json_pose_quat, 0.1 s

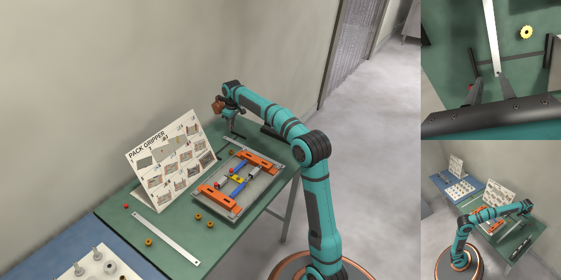R 791 -283 92, 0 1 -100, -5 100 1, 34. Base. Camera -21 850 1130, 50 -59 -63, -77 -63 -2
{"arm": {"position": [0.791, -0.283, 0.092], "rotation": [0.002, 0.026, -1.000, -0.003], "gripper": 0.034}, "base": [0.000, 0.000, 0.000]}

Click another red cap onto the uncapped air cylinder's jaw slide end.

{"arm": {"position": [0.831, -0.338, 0.073], "rotation": [0.002, 0.006, -1.000, -0.002]}}
